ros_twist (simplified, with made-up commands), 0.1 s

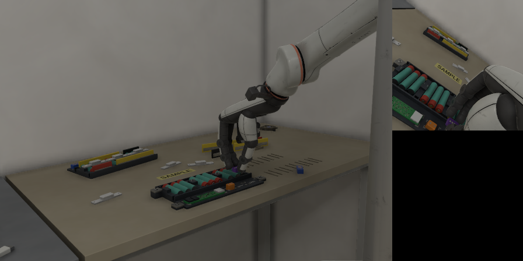R 418 325 865, 7 7 -99, 74 67 10, 10, tips 21 49 177, 34 80 178, 9 80 178, -14 58 86, -30 57 78. Base. Camera -518 355 1149, 98 7 -21, 7 -100 -3

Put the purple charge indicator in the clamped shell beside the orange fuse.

twist: {linear: {x: -0.013, y: -0.017, z: -0.073}, angular: {x: 0.01, y: 0.00, z: -0.04}}
gripper: {position: 0.000}
thumb: {thumb_x: 0.000, thumb_y: 0.000, thumb_z: 0.000}
index: {index_x: 0.000, index_y: 0.000, index_z: 0.000}
middle: {middle_x: 0.000, middle_y: 0.000, middle_z: 0.000}
ring: {ring_x: 0.000, ring_y: 0.000, ring_z: 0.000}
little: {little_x: 0.000, little_y: 0.000, little_z: 0.000}
cmd_vel: {linear: {x: 0.000, y: 0.000}, angular: {z: 0.00}}
